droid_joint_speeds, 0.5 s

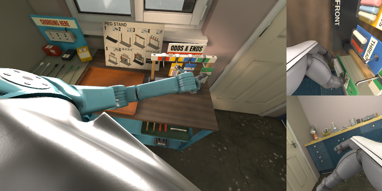R joints -53 13 28 109 40 23 62, 233 -493 100, 93 16 -34, 25 -93 25, 96, tips 15 -12 123, 21 106 124, 4 106 125. L joints 40 13 -48 93 8 -63 -141, 612 47 165, 96 -26 -4, 6 6 100, 30, tips 14 -16 124, 15 -78 126, 6 -44 66. Torso joints 358. Base. Head 38 55. Camera 108 44 602, 45 35 -82, 62 -79 0

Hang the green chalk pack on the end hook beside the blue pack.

[0.00, 0.00, 0.00, 0.00, 0.00, 0.00, 0.00, 0.00, 0.000, 0.000, 0.000, 0.000, 0.000, 0.000, 0.000, 0.000, 0.000, 0.02, 0.00, 0.00, -0.03, 0.01, 0.00, -0.02, 0.85, 0.000, 0.000, 0.000, 0.000, 0.000, 0.000, 0.000, 0.000, 0.000, 0.000, 0.000, 0.000, 0.000, 0.00, 0.00]
